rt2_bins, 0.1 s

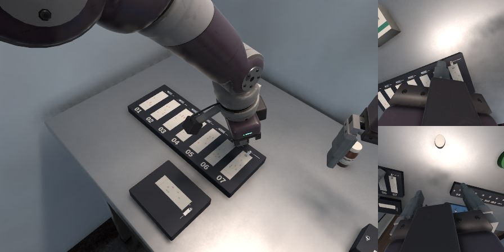R 500 -344 126, 0 0 -100, 0 -100 0, 94. L 558 -144 36, 25 -17 -95, -84 -53 -12, 0. Camera 184 -147 476, 63 20 -75, 34 -94 3

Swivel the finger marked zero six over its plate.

0 128 128 128 128 128 128 0 128 131 128 128 128 128 255
